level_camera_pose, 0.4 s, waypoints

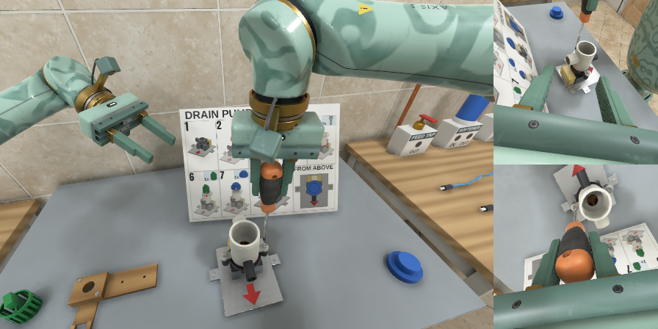R 37 239 240, -1 100 0, -100 -1 2, 33. L -170 225 335, 82 47 -34, -39 0 -92, 54. Base. Head 8 39. Camera 487, 0 63 78, 100 0 0
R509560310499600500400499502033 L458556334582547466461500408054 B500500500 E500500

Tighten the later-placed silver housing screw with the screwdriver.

R509561310499600500400499502023
